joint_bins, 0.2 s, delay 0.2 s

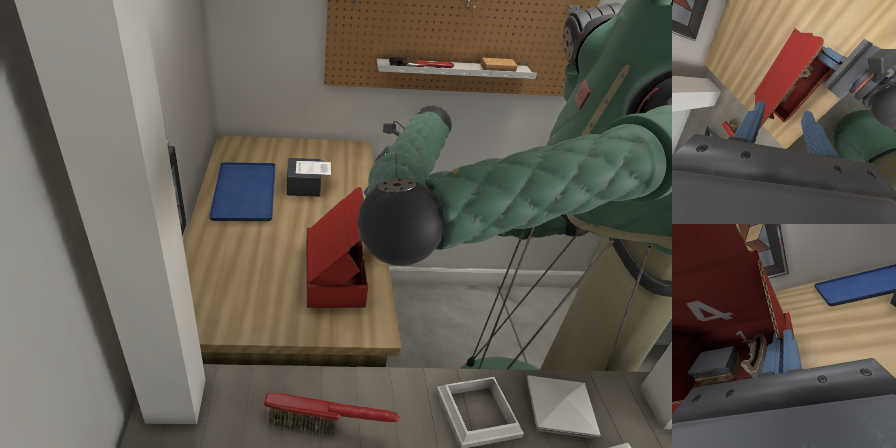R joints -17 1 -12 117 -18 -23 16, 638 -124 872, 97 9 -22, 10 -100 1, 2. L joints 85 27 -105 132 49 -91 47, 561 -17 1062, 46 3 -89, -78 -46 -42, 52. Torso joints 847. Base. Camera 664 1015 1771, 0 -79 -62, -100 -4 6

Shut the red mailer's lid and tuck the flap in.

128 128 128 128 128 128 128 0 127 124 125 113 141 137 91 120 128 128 128 128
